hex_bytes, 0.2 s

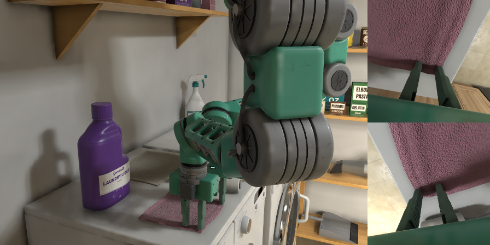R 86 465 923, 0 100 -1, -90 0 44, 30. L 21 465 793, 0 100 0, 90 0 -43, 30. Base. Camera 471, 0 24 97, 100 1 0

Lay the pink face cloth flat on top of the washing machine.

80180266C7DA7F7807B608017FE679800800800B64800800800
